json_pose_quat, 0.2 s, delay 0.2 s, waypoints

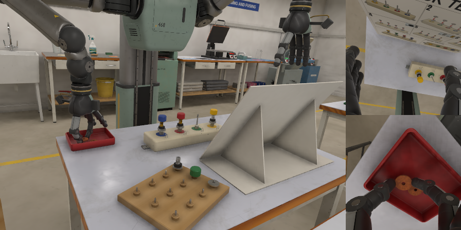R 247 -441 25, 0 0 -100, -59 80 0, 23, tips 0 -21 145, 23 104 128, 0 20 145, -23 104 128. L 620 94 312, 0 0 -100, 0 -100 0, 126, tips 0 76 145, 23 -74 147, 0 -74 147, -23 -74 147. Base. Camera 982 -713 357, -71 63 -30, 65 76 7
{"right": {"position": [0.247, -0.441, 0.025], "rotation": [0.002, -0.313, 0.950, 0.000], "gripper": 0.023, "thumb": [0.000, -0.021, 0.145], "index": [0.023, 0.104, 0.128], "middle": [0.000, 0.020, 0.145], "ring": [-0.023, 0.104, 0.128]}, "left": {"position": [0.620, 0.094, 0.312], "rotation": [0.001, -1.000, 0.000, 0.001], "gripper": 0.126, "thumb": [0.000, 0.076, 0.145], "index": [0.023, -0.074, 0.147], "middle": [0.000, -0.074, 0.147], "ring": [-0.023, -0.074, 0.147]}, "base": [0.000, 0.000, 0.000]}

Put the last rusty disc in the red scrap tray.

{"right": {"position": [0.248, -0.441, 0.025], "rotation": [0.000, -0.313, 0.950, 0.002], "gripper": 0.055, "thumb": [0.000, -0.040, 0.145], "index": [0.023, 0.104, 0.129], "middle": [0.000, 0.032, 0.145], "ring": [-0.023, 0.104, 0.129]}}
